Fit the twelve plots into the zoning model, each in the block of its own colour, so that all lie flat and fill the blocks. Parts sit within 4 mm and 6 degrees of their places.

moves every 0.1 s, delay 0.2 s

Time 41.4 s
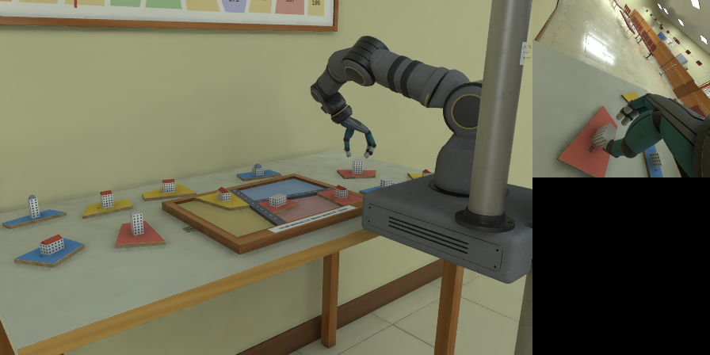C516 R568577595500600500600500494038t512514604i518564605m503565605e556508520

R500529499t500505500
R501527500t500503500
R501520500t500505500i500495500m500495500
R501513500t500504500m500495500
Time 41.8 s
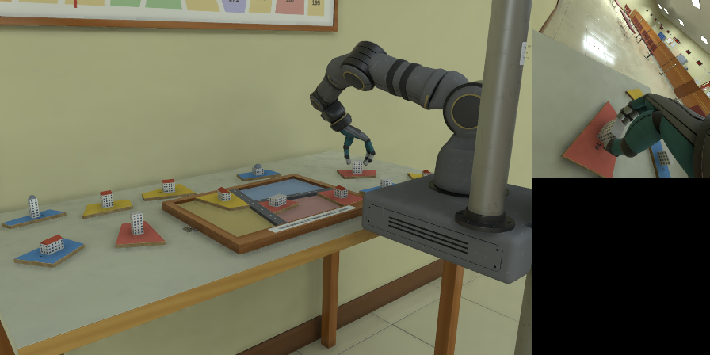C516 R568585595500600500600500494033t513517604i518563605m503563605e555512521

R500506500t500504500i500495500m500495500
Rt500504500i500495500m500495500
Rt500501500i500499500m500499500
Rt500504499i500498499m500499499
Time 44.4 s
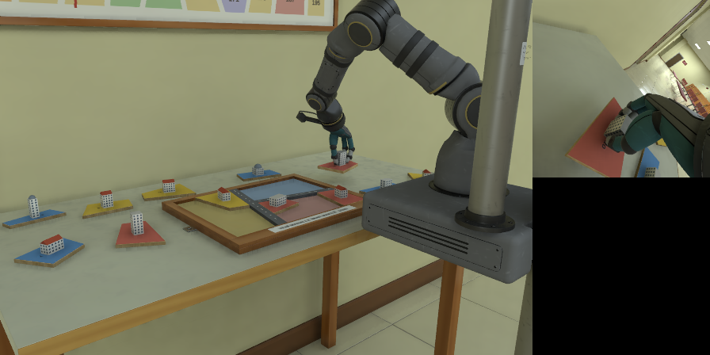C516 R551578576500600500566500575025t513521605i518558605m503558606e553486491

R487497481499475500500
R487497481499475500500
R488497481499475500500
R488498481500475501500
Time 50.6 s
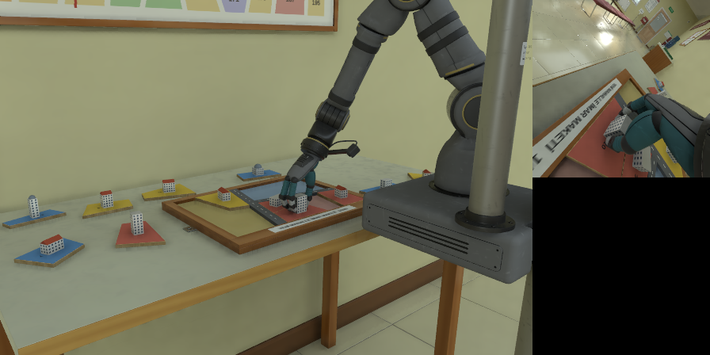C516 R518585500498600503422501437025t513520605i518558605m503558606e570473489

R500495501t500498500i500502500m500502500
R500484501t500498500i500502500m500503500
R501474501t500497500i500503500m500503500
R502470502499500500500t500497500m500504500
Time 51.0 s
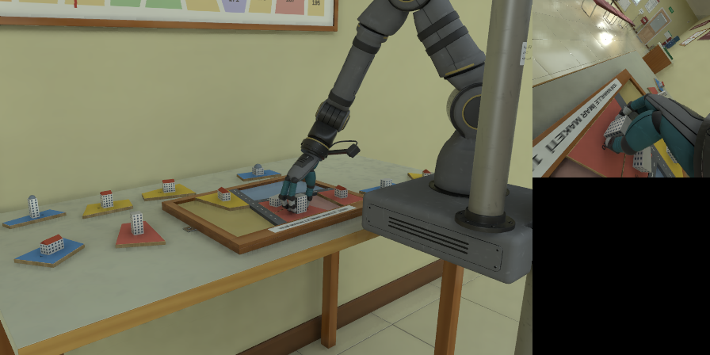C516 R518585499498600503422501437028t512518605i518559605m503559605e571472489

R504473503498501499500t501500500i500499500m501500500
R509481508497502499500m500499500
R516489514497504498500t500502500i500499500m500498500
R528496523498506499500
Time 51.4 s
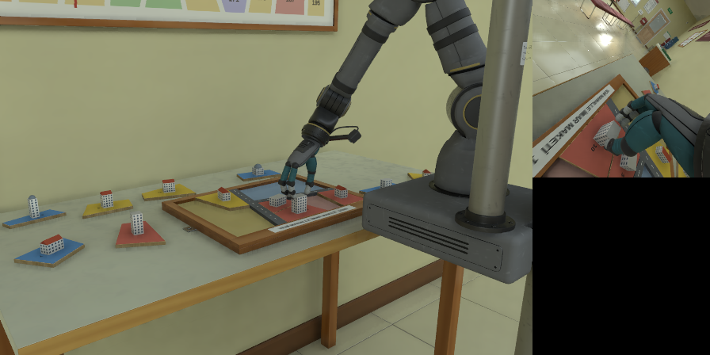C516 R519575500499600502422500438032t512516605i518561605m503562606e578468487

R537499531499508499500t500501500
R546501537500509500500
R550502541500510500500
R552504542500511500500
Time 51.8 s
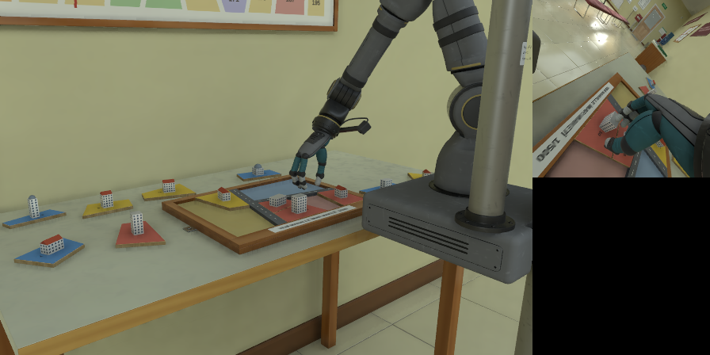C516 R528574508500600500417500444030t513518605i518560605m503560606e583467488

R553504542500512499500
R553504542500512499500
R553503543500512499500
R553504543500511499500
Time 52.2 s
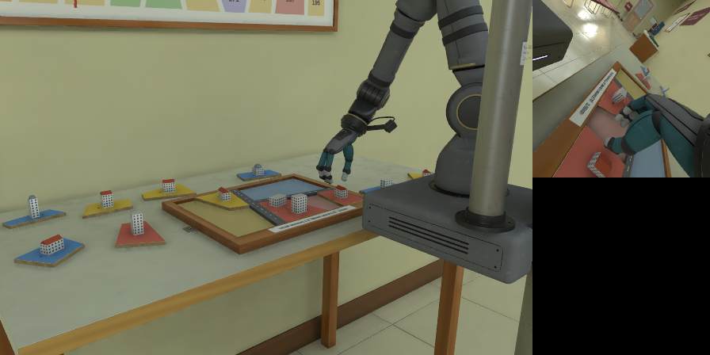C516 R546575522499600500411499455030t513518605i518560605m503560606e587467492

R553504543500511499500e493509523
R553504543500511499500
R553503543500512499500
R553503543500512500500
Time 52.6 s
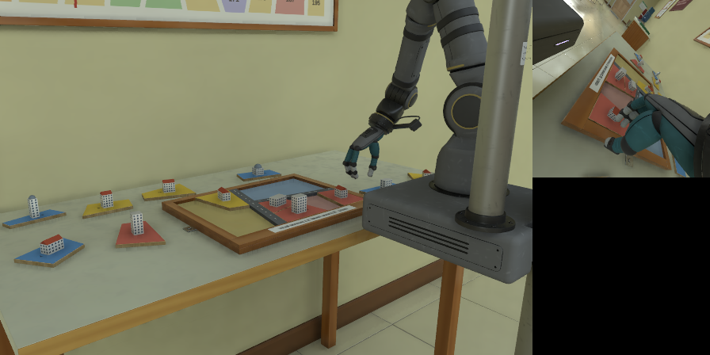C516 R564576536500600500405499467030t513518605i518560605m503560606e585469500

R553503543500512500500
R553504543500511500500
R553504543501511499500
R553504542501511499500
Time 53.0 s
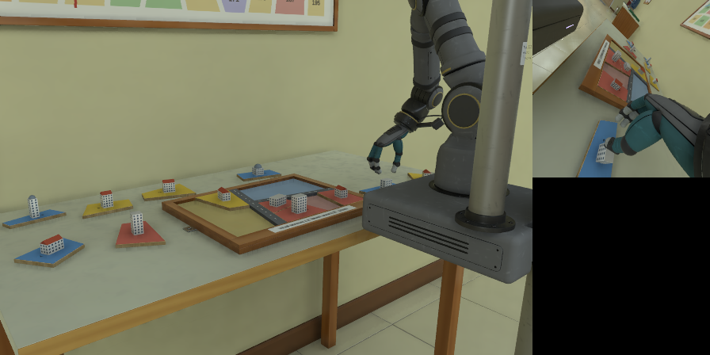C516 R582577550499600499402499481030t513518605i518560605m503560606e585475511

R553504542501512499500
R551503541500511500500
R548503539500511500500
R540504532500509500500
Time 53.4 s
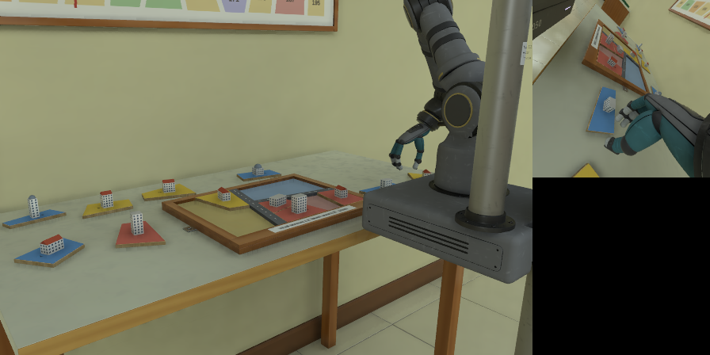C516 R600578565500600500400500494030t513518605i518560605m503560606e589484524

R530504524501507499500
R517503514
R508502507
R502501502500501500500
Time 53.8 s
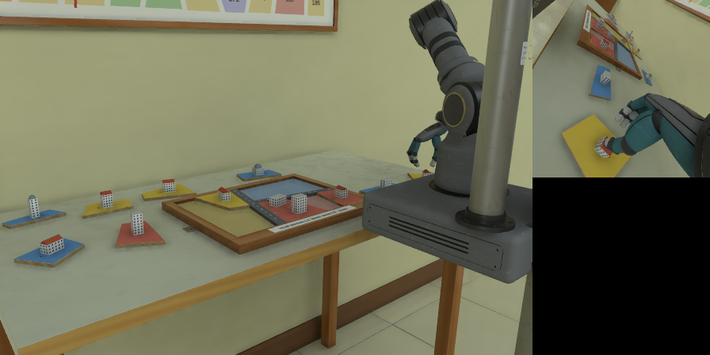C516 R613580575500600499400500504030t513518605i518560605m503560606e595490530

hold
hold
hold
hold
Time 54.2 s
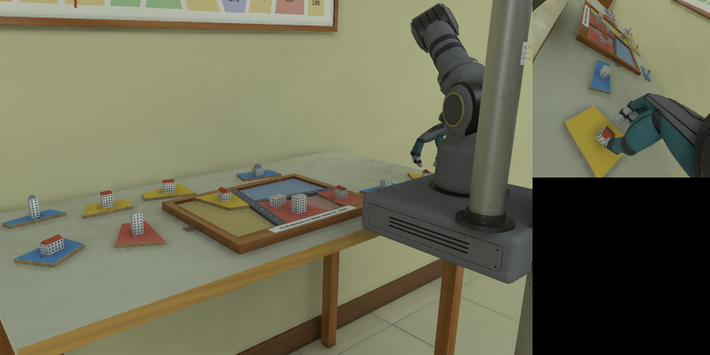C516 R614580576500600500400500505030t513518605i518560605m503560606e595491531

R499507501
R499515501t500502500i500498501m500498500
R499521501t500504499i500499500
R500520500t500505499i500498500m500498499
R500515500t500505500i500496500m500495500
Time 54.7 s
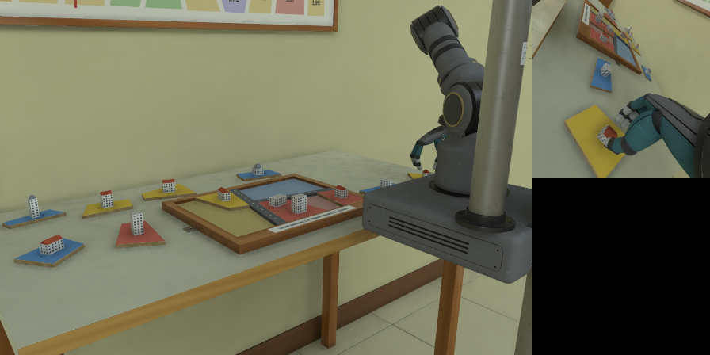C516 R614584576500600499400500505027t513519605i518559606m503559606e596493532

R500510500i500495500m500495500
Rt500503500i500495500
Rt500504500i500494500m500495500
Rt500499500i500495500m500499500
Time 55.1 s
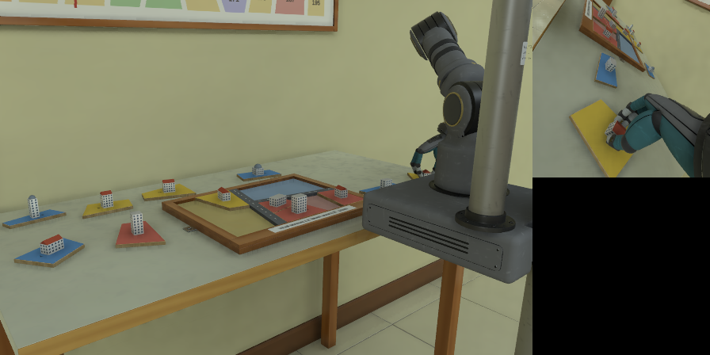C516 R614588576500600500400500505019t513524605i518555605m503555605e596495534

Rt500503499i500498499m500498499
R500499500t500504499
R500496500t500507499i500498499m500498499
R500487500
R499478500
R494476499t500505499i500496499
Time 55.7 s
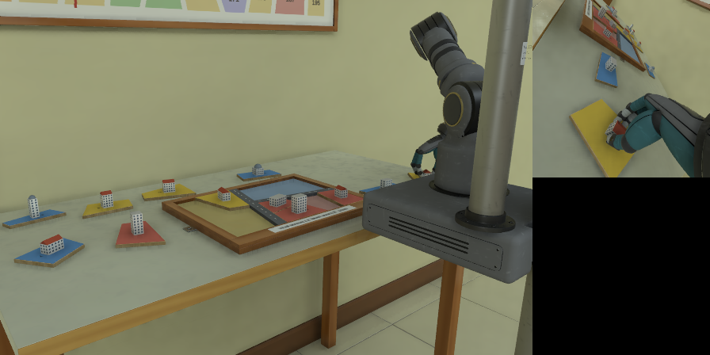C516 R614588576500600500400500505017t513524605i518554605m503554605e596494533

R488479498500501500500
R476485495500502500500
R465488491500504500500
R452490487500505500500
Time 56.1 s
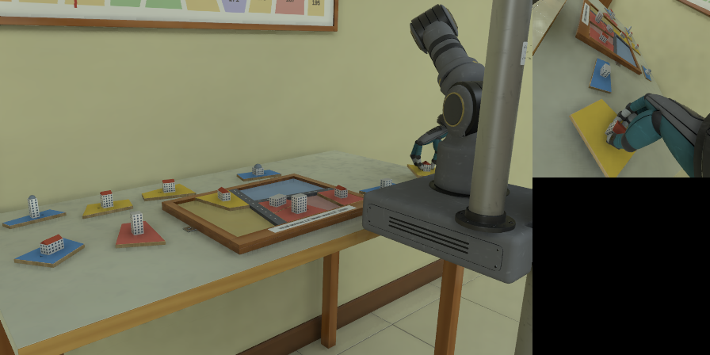C516 R612581576500600500400500506017t513524605i518553605m503554605e593489529

R443490483500506500500
R438491480500507500500
R436493478500507501500
R437494476499507501500
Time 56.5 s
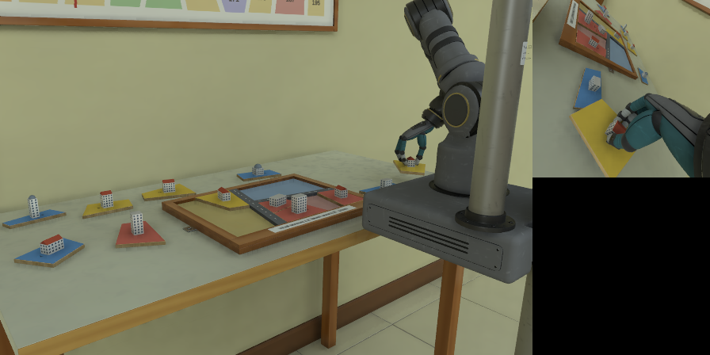C516 R595577571500600500401500512017t513524605i518553605m503554605e586481519

R438495474499507501500
R438495472500508500500
R439495470500508500500
R440495468500508500500
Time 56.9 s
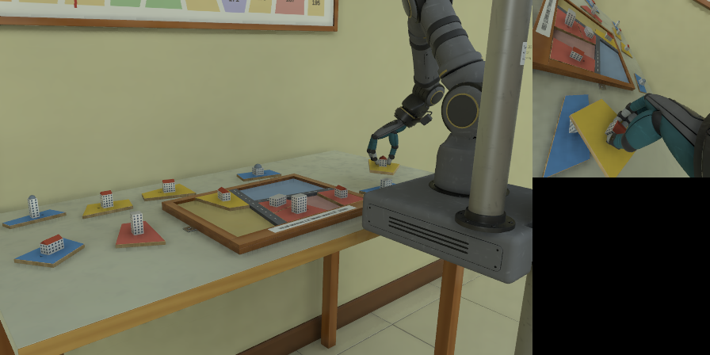C516 R574575563500600500402500520017t513524605i518553605m503554605e583473506

R442495466500507501500
R443495464500507500500
R444494462500507500500
R445494461500508500500
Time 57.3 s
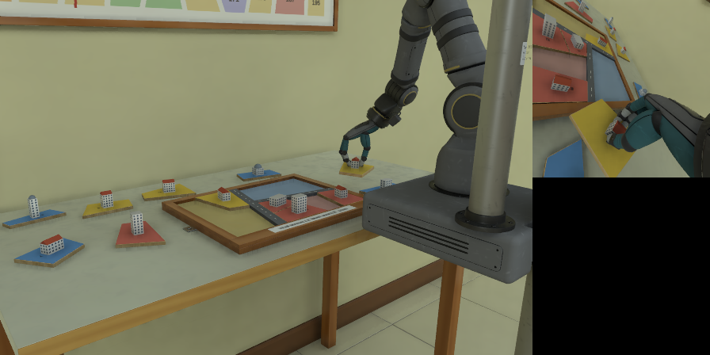C516 R554574552500600500404500529017t513524605i518553605m503554605e585468495

R446495459499508501500
R448495457499508501500
R449495456500507501500
R451495454500507500500
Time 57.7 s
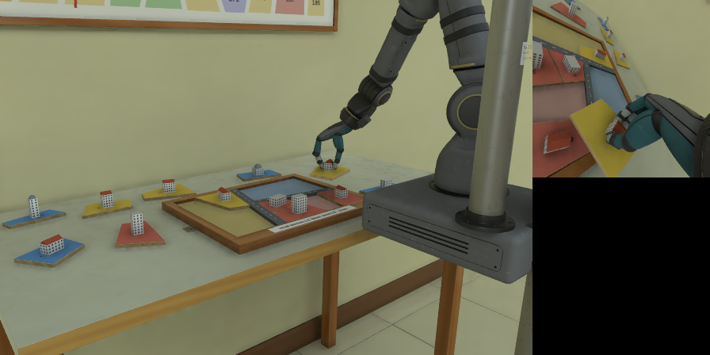C516 R535572539500600500408500538017t513524605i518553605m503554605e587466488

R453495453500507500500
R456496453500507500500e486502481
R459498454500507501500e481504474
R460499452500507500500e478506467
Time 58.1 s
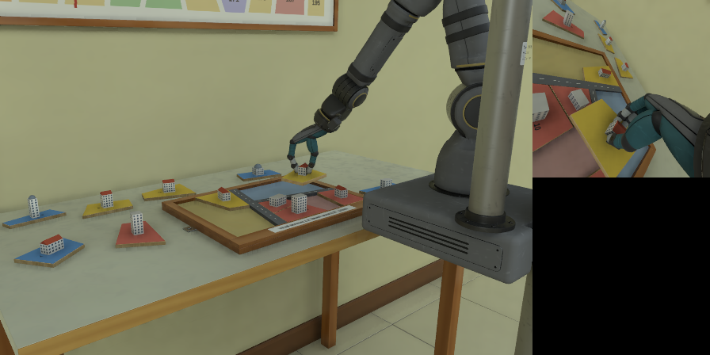C516 R518571523500600500411500546017t513524605i518553605m503554605e585466483

R460498450500507501500e479508467
R462500449500507501500
R465504451500506501500
R468512454500506501500
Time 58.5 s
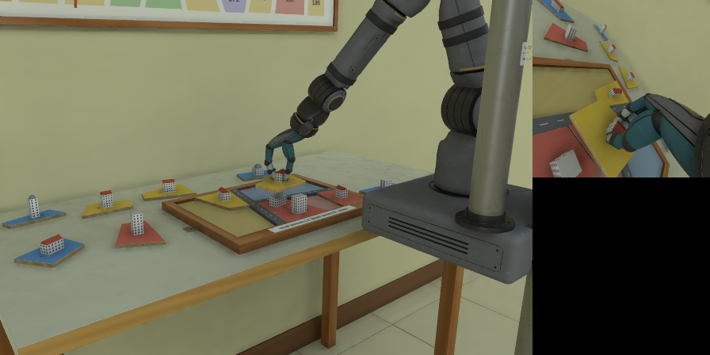C516 R504571507500600500415500553017t513524605i518553605m503554605e578468473

R471520455500505500500
R475523460500505500500
R480521466500504500500
R487517478
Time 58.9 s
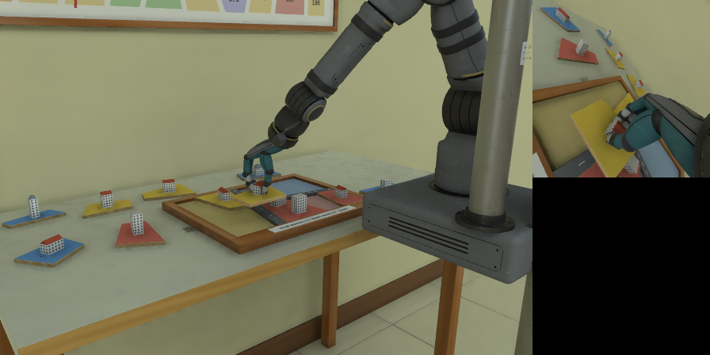C516 R493575491500600500419500559017t513524605i518553605m503554605e569474462

R494513489
R498509497
hold
hold
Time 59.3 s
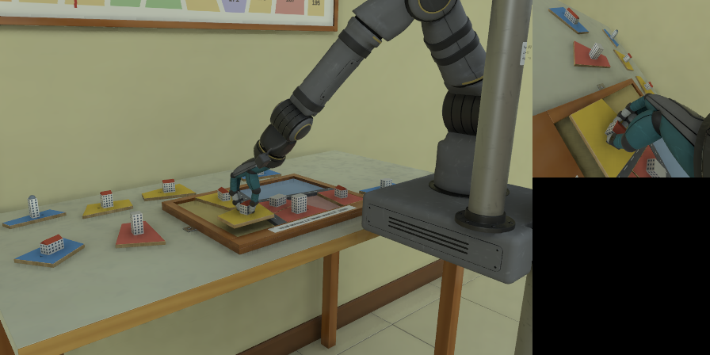C516 R489581483500600500421500562017t513524605i518553605m503554605e565479457

hold
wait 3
R501499502
hold
hold
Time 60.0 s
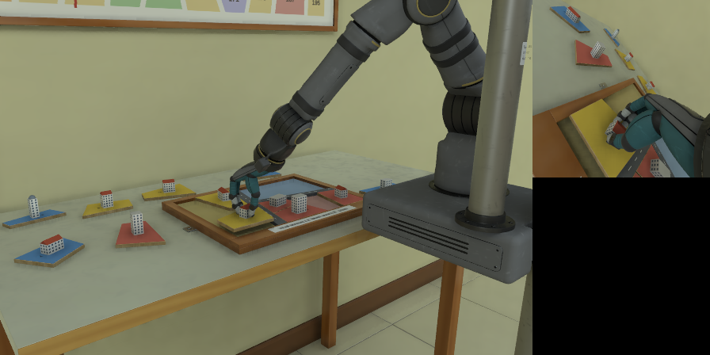C516 R489582483500600500421500562017t513524605i518553605m503554605e565479457

hold
R501500501500501500500
R501501501
R501504501
R501506500
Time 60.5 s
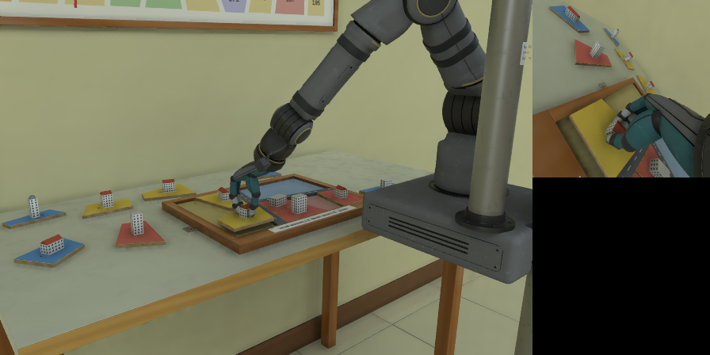C516 R489582484500600500422500562017t513524605i518553605m503554605e565479457

R503506498
R504504495
R506502493
R506502493
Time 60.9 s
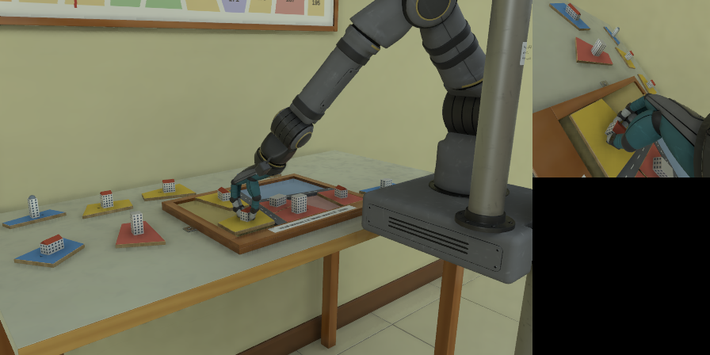C516 R490584483500600500422500562017t513524605i518553605m503554605e564480455

R505502495
hold
R501501500
hold
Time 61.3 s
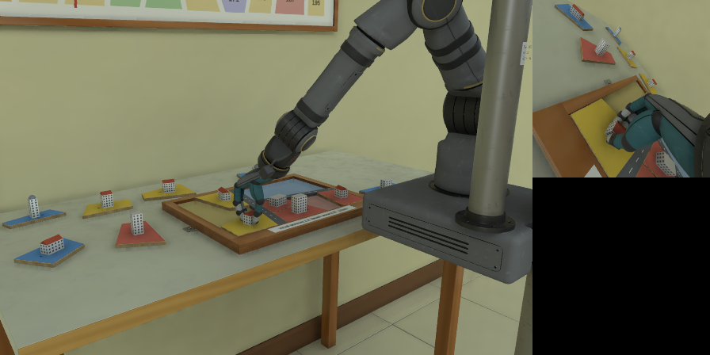C516 R491585481500600500422500562017t513524605i518553605m503554605e565481453

hold
hold
R501500501t501504499i499497499
Rt500501500i500499500m500499500
R501499501t500499500i500501500m500501500
